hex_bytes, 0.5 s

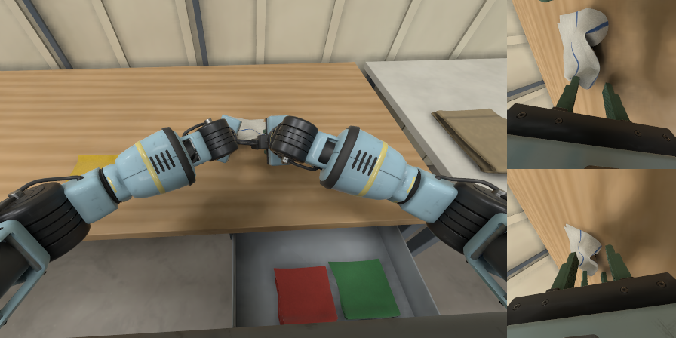R 40 442 462, -17 69 70, 5 72 -69, 45. L -68 467 503, 3 66 75, -35 71 -62, 39. Base. Head -3 50. Camera 1324, 0 77 64, 100 0 0

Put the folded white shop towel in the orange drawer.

8008017FB80080080096A7F97FB85E800800800BE9800800800800800
